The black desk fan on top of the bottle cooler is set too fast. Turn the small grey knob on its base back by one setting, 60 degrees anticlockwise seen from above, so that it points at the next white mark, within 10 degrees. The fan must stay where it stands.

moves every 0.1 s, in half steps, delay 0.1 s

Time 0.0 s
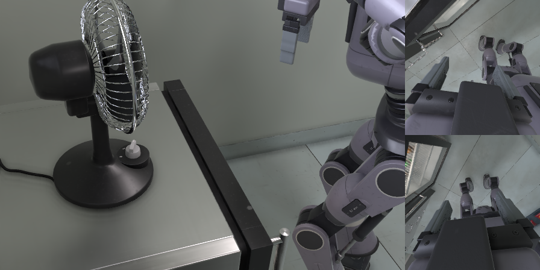C538 R565641585500600500544500590094e603594646 L558640503500600500543500590094e594593441

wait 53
L480510491502498506472
L456522481504494515500
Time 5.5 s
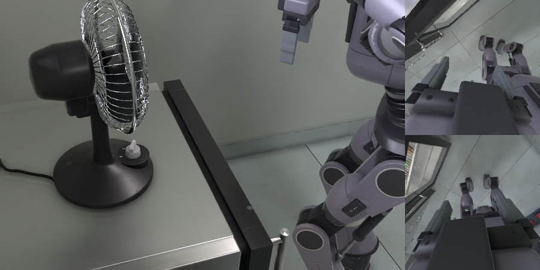C538 R565641585500600500544500590094e603594646 L558640503500600500543500590094e594593441

L432532470506492523500e505540478
L413540463508490529500e515538480
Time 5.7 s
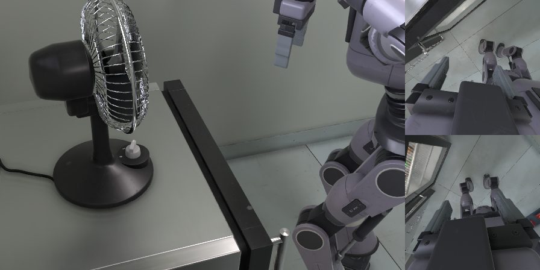C538 R565641585500600500544500590094e603594646 L554642501495600501541501591090e594596439

L405544459510488531500e522532482
L403544457508488532500e521522488
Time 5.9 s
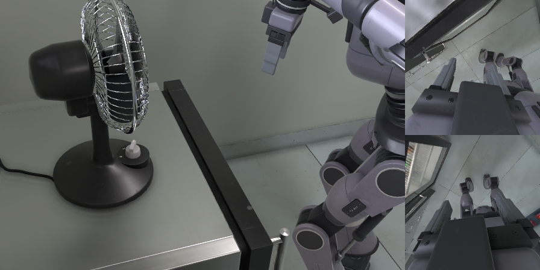C538 R565641585500600500544500590094e603594646 L544647497484599504538502593066e595601437

L403542457509488534500
L403542457509488534500
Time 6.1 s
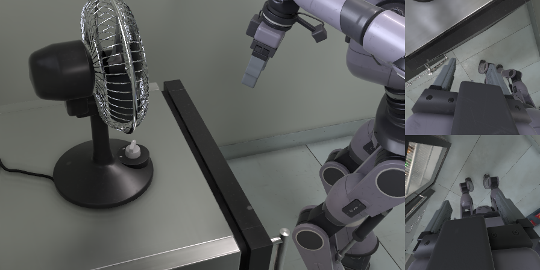C538 R565641585500600500544500590094e603594646 L534652493473596507533503594066e597603435

L404540455509488534500
L405540456508488532500
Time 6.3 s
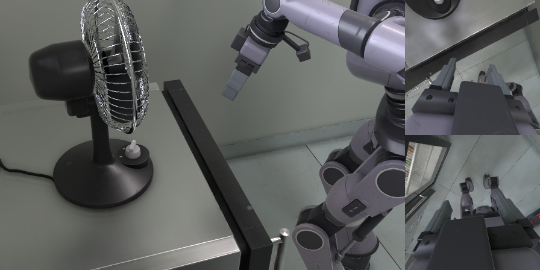C538 R565641585500600500544500590094e603594646 L523656488461592509529503596066e598605435

L405540456508488532500
L404540455509488534500
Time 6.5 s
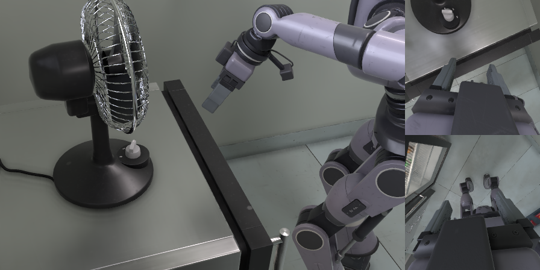C538 R565641585500600500544500590094e603594646 L513661483450586510524503597066e597606434

L405540453508488535500
L409538455508488532500
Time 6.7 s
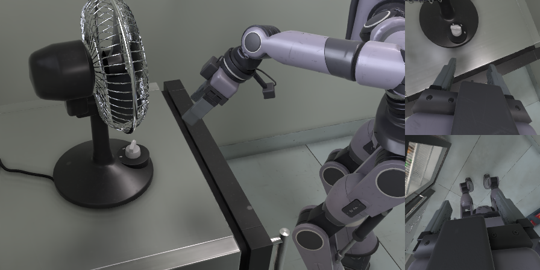C538 R565641585500600500544500590094e603594646 L503665478440579511520502598066e595609434

L424530464509490526500
L446522475505492519500
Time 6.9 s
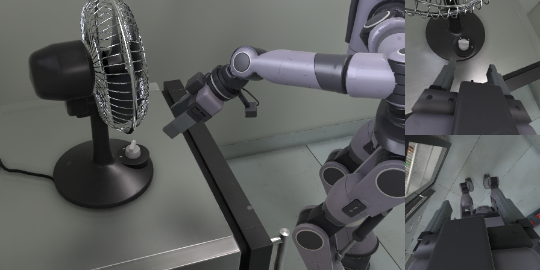C538 R565641585500600500544500590094e603594646 L493670474431571510516501599066e591612434

L473510486502496512500
hold
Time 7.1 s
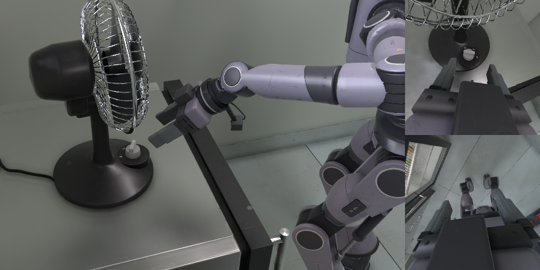C538 R565641585500600500544500590094e603594646 L487673471426566510513500599066e588615434

hold
hold
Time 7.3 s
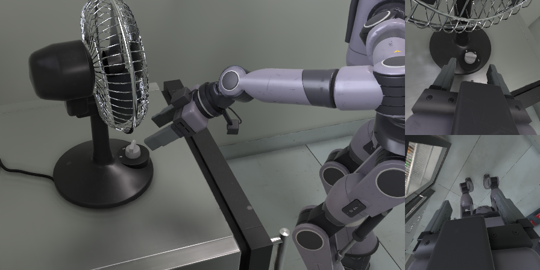C538 R565641585500600500544500590094e603594646 L486673470424564510513500599066e588615434

hold
hold
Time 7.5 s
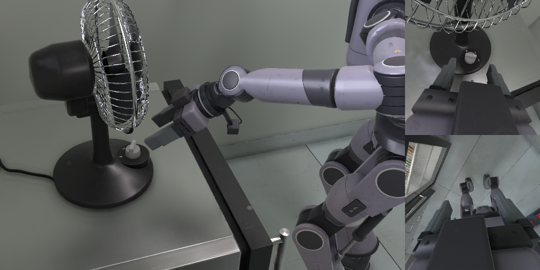C538 R565641585500600500544500590094e603594646 L486673470424564510513500599066e588615434

hold
hold
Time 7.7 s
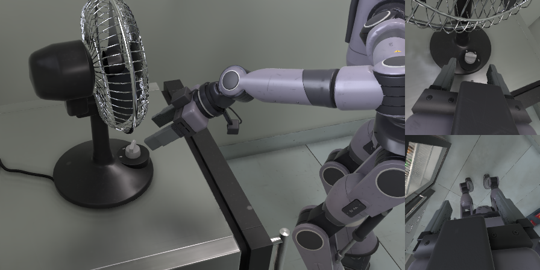C538 R565641585500600500544500590094e603594646 L486673470424564510513500599066e588615434

hold
hold
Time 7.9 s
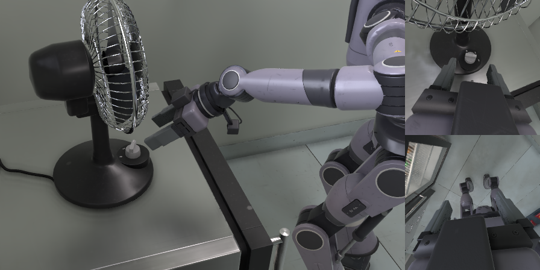C538 R565641585500600500544500590094e603594646 L486673470424564510513500599066e588615434

hold
hold
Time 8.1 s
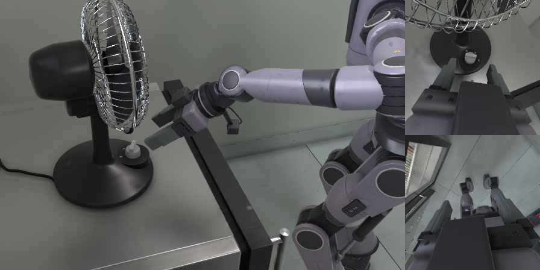C538 R565641585500600500544500590094e603594646 L486673470424564510513500599066e588615434

hold
hold
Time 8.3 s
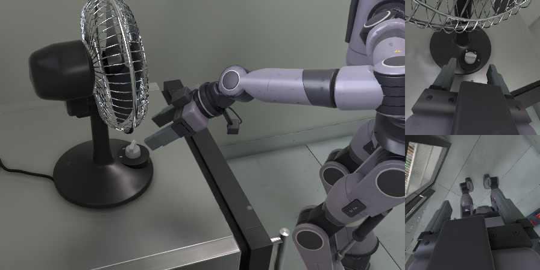C538 R565641585500600500544500590094e603594646 L486673470424564510513500599066e588615434

hold
hold
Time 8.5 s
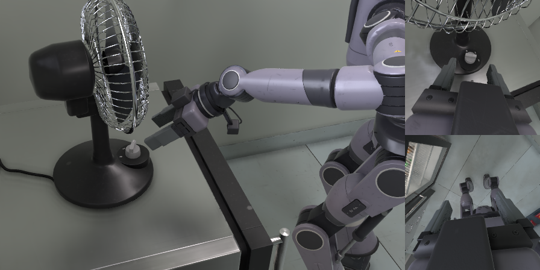C538 R565641585500600500544500590094e603594646 L486673470424564510513500599066e588615434

hold
L487510500500500500484
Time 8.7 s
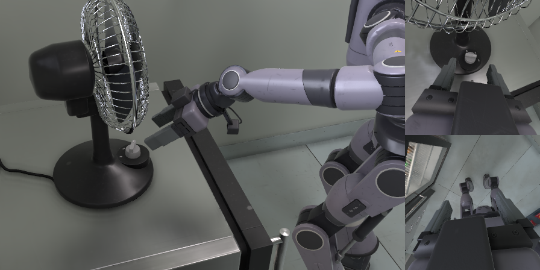C538 R565641585500600500544500590094e603594646 L486673470424564510513500599066e588615434

L472522500
L459534500
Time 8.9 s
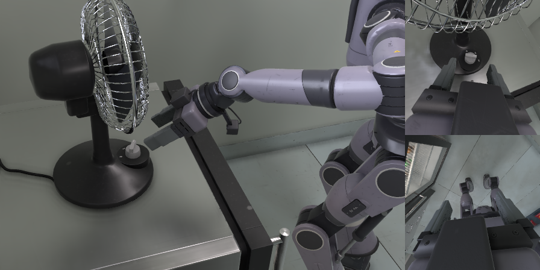C538 R565641585500600500544500590094e603594646 L485673470424564510513500599066e587616434

L456538503
L461532503
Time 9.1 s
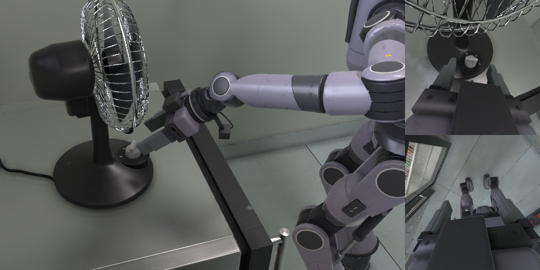C538 R565641585500600500544500590094e603594646 L480677470424565510513500599066e583619434

L471524503
L481516502
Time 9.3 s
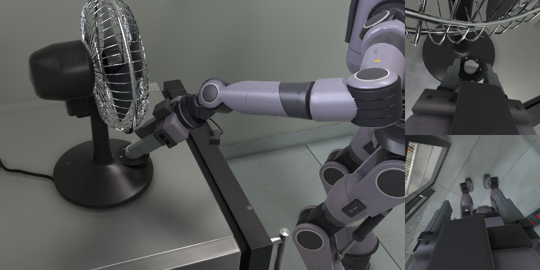C538 R565641585500600500544500590094e603594646 L476681471424564510513500599050e579623435

L490508500
hold
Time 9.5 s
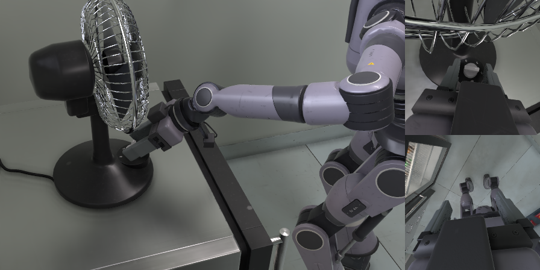C538 R565641585500600500544500590094e603594646 L474683471424564510513500599050e577625436

hold
L500500500500500500460
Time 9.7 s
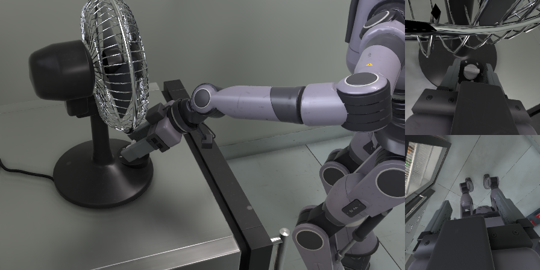C538 R565641585500600500544500590094e603594646 L473683471424564510513500599050e576625436

L500500500500500500460
L500500500500500500460
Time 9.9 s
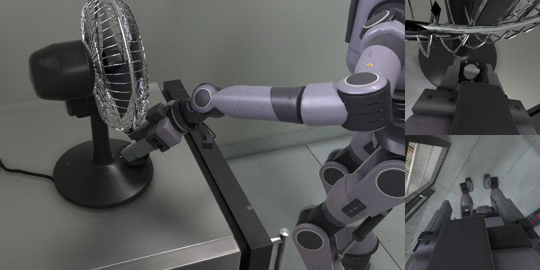C538 R565641585500600500544500590094e603594646 L473683471424564510513500599050e576625436

hold
L500500500500500500469
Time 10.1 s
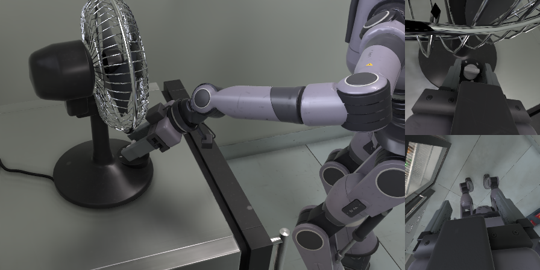C538 R565641585500600500544500590094e603594646 L473683471424564510513500599031e576625436

hold
hold
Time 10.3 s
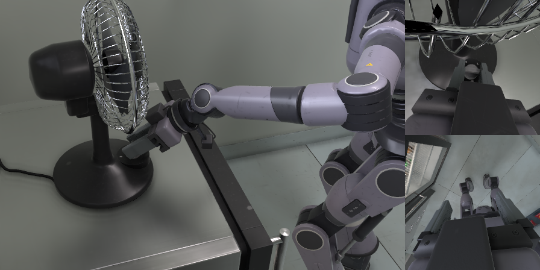C538 R565641585500600500544500590094e603594646 L473683471424564509513500599031e576625436

hold
hold
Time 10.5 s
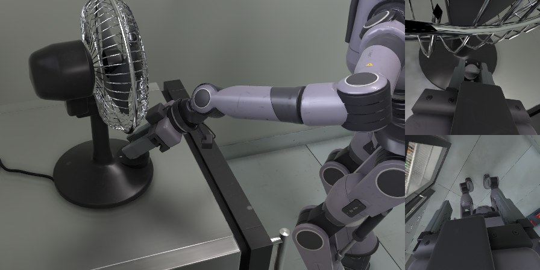C538 R565641585500600500544500590094e603594646 L473683471424564509513500599031e576625436

hold
hold
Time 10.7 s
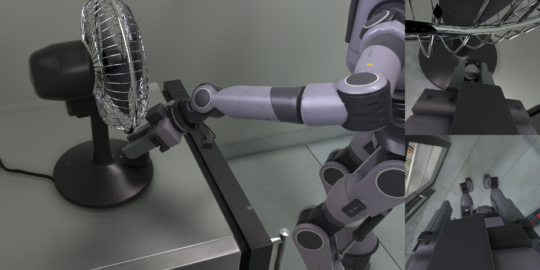C538 R565641585500600500544500590094e603594646 L473683471424564509513500599031e576625436

L500500500500492500500
L500500500500482500500
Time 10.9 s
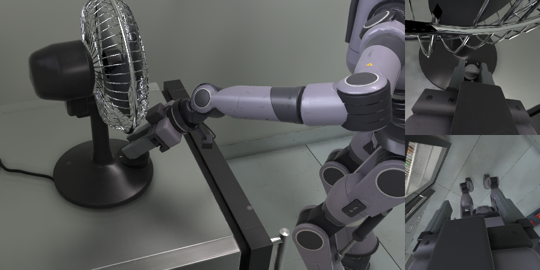C538 R565641585500600500544500590094e603594646 L473683471424564509513500599031e576625436

L499500498500472500500
L500500497500464500500
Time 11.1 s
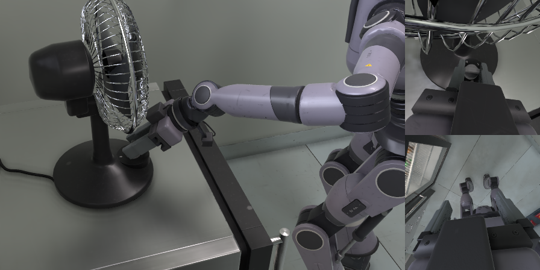C538 R565641585500600500544500590094e603594646 L473683471424564504506501600031e576626436

L500500497500462500500
L500500497500462500500
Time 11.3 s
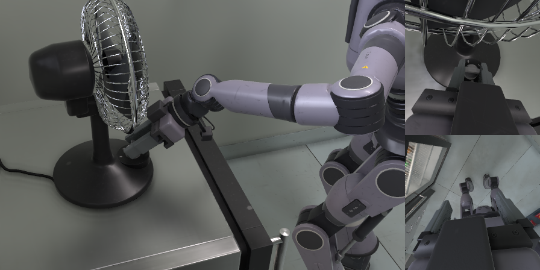C538 R565641585500600500544500590094e603594646 L473683470424564494492501600031e574628437

L502500499500462500500
L502500499502462499500
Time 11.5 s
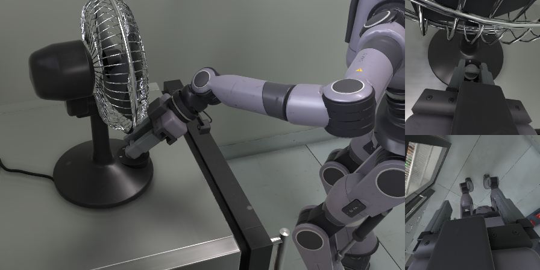C538 R565641585500600500544500590094e603594646 L473683470425564483478501597031e571630439

L503500497502462499500
L503500497500462500500
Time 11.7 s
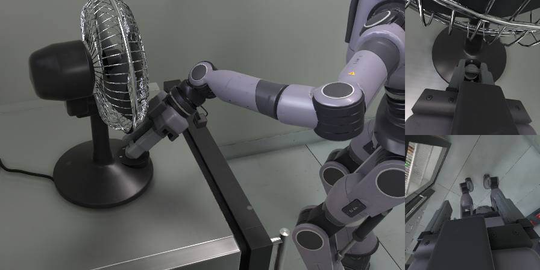C538 R565641585500600500544500590094e603594646 L473683470429564472463500593031e567634441

L503500497500462500500
L503502497500462500500
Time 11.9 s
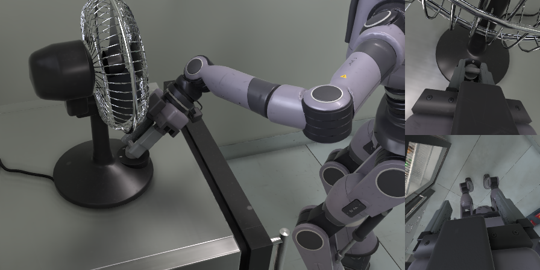C538 R565641585500600500544500590094e603594646 L473683469433564462450500587031e563637444

L503502497502462499500e461522537
L504502499500462497500
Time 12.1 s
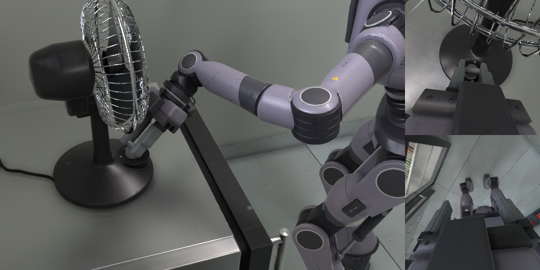C538 R565641585500600500544500590094e603594646 L473683469440564452438500578031e559640447

L504502499500470497500
L503502500500480500500
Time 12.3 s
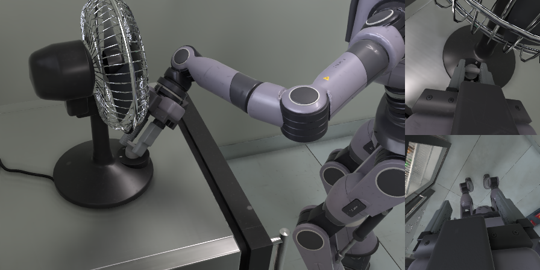C538 R565641585500600500544500590094e603594646 L474683469448564444427500568031e555643451

L503502500500490500500
hold
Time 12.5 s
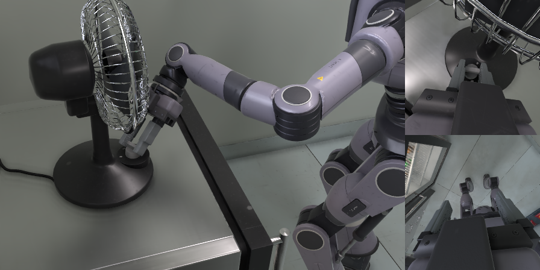C538 R565641585500600500544500590094e603594646 L474683469452564440421500562031e553644454

L503502500502500499500
hold
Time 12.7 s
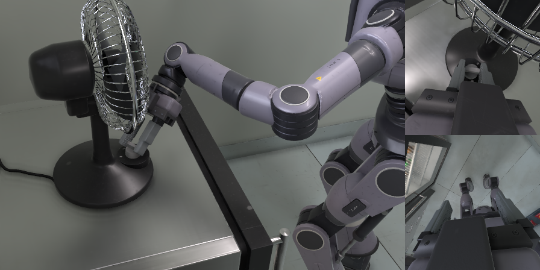C538 R565641585500600500544500590094e603594646 L474683469453564439420500561031e553644455

L503502500502500499521
hold
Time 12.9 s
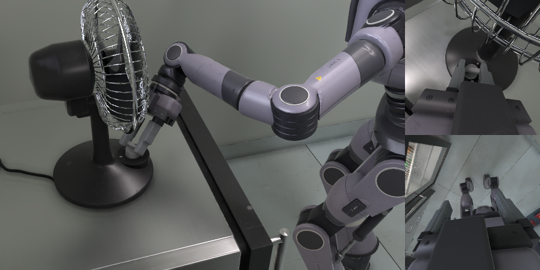C538 R565641585500600500544500590094e603594646 L474683469453564439420500560031e553644455

hold
hold
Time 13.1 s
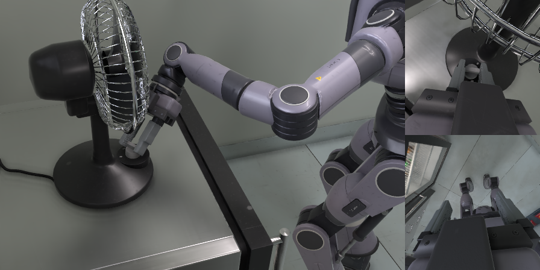C538 R565641585500600500544500590094e603594646 L474683469454564439420500560031e553644455

hold
hold
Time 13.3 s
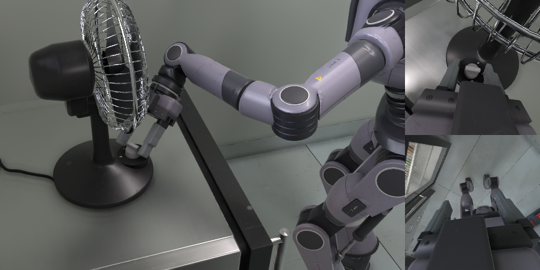C538 R565641585500600500544500590094e603594646 L474683469454564439420500560051e553644454

hold
L505492506
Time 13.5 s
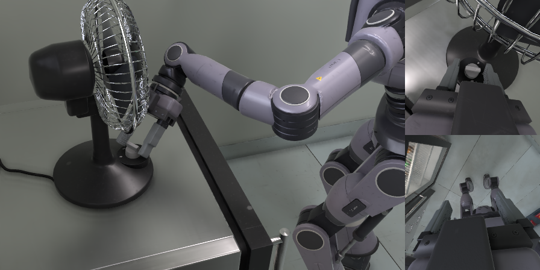C538 R565641585500600500544500590094e603594646 L474683469454564439420500560052e553644454

L512480518500500500523
L523464535500508500500
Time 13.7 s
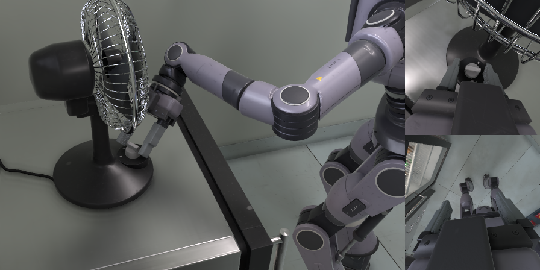C538 R565641585500600500544500590094e603594646 L475683469454564439420500560052e553644454

L533450550500522500540
L545444549500532500540
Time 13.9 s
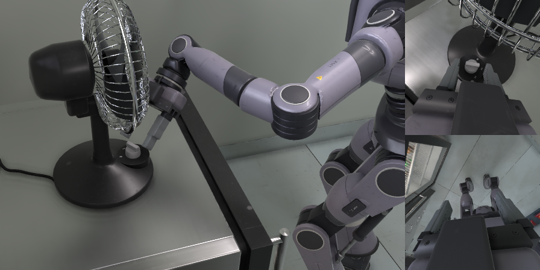C538 R565641585500600500544500590094e603594646 L477679473452564440422500562052e553643454

L556442540498536501529
L554450531500532500500
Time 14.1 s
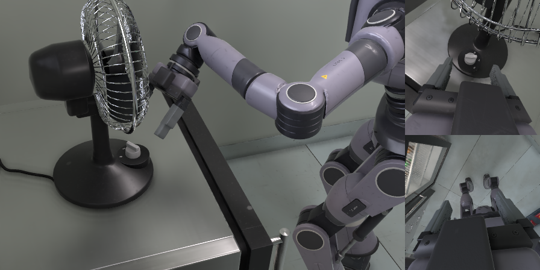C538 R565641585500600500544500590094e603594646 L482673479445564446430500571092e555641451

L543464522499524498500
L526480513499514498500
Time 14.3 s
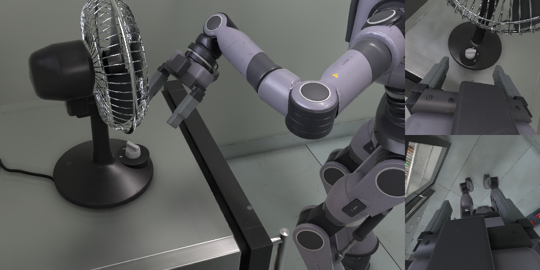C538 R565641585500600500544500590094e603594646 L488667482439564454439500580094e559637447

L509492505
hold
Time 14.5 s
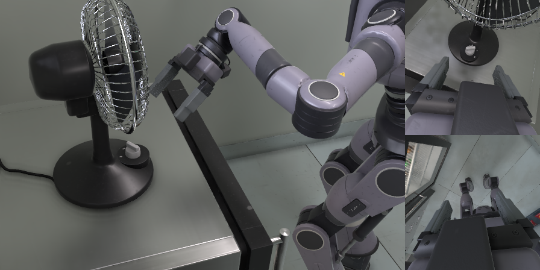C538 R565641585500600500544500590094e603594646 L491664484436564457444500583094e561635445

hold
hold
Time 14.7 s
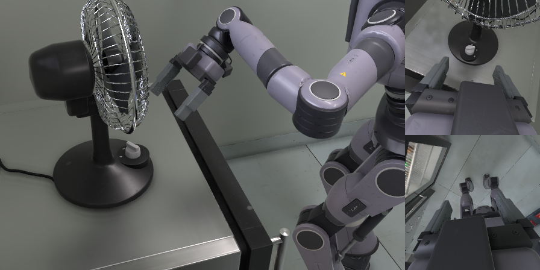C538 R565641585500600500544500590094e603594646 L491664484436564457444500583094e561635445

hold
hold
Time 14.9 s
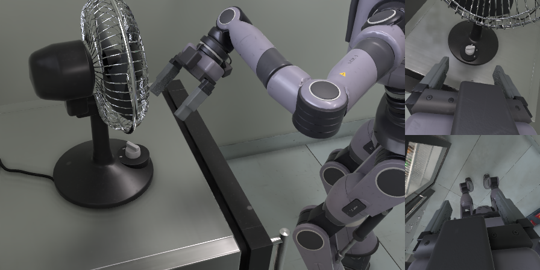C538 R565641585500600500544500590094e603594646 L491664484436564457444500583094e561635445

hold
hold
